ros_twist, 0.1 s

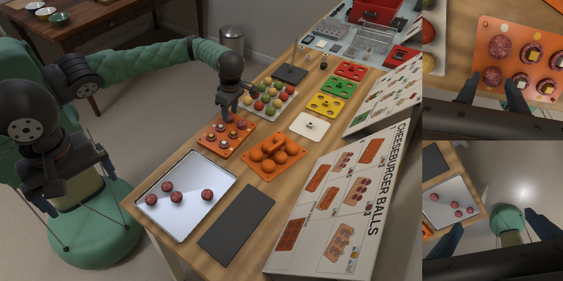R 637 78 1139, 0 0 -100, 0 -100 0, 110. L 491 607 908, 0 0 -100, 20 -98 0, 46. Base. Camera 1010 108 1579, -52 41 -75, 65 76 -4

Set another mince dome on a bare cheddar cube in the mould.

right_twist: {linear: {x: 0.000, y: 0.000, z: 0.000}, angular: {x: 0.00, y: 0.00, z: 0.00}}
right_gripper: {position: 0.110}
left_twist: {linear: {x: 0.070, y: -0.106, z: 0.075}, angular: {x: 0.00, y: 0.00, z: 0.00}}
left_gripper: {position: 0.046}
cmd_vel: {linear: {x: 0.000, y: 0.000}, angular: {z: 0.00}}
